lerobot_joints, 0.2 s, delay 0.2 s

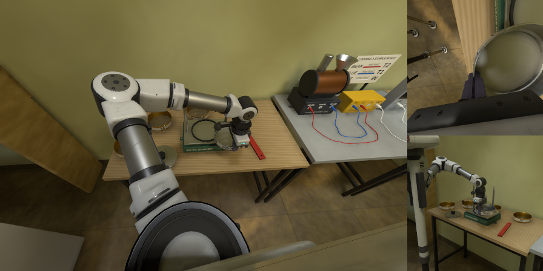R joints -26 108 101 121 80 71 1, 588 -228 139, 0 -1 -100, 100 -6 0, 2. Torso joints 688. Base. Camera 246 -16 675, 63 -13 -77, -20 -98 0
{"j1.pos": -25.8, "j2.pos": 107.7, "j3.pos": 101.4, "j4.pos": 121.3, "j5.pos": 80.0, "j6.pos": 70.7, "j7.pos": 1.3, "grip.pos": 2, "t1.pos": 687.6, "forward.pos": 0.0, "left.pos": 0.0, "turn_left.pos": 0.0}

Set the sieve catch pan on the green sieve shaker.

{"j1.pos": -37.4, "j2.pos": 108.1, "j3.pos": 100.5, "j4.pos": 118.4, "j5.pos": 78.6, "j6.pos": 72.1, "j7.pos": 15.5, "grip.pos": 0, "t1.pos": 687.7, "forward.pos": 0.0, "left.pos": 0.0, "turn_left.pos": 0.0}
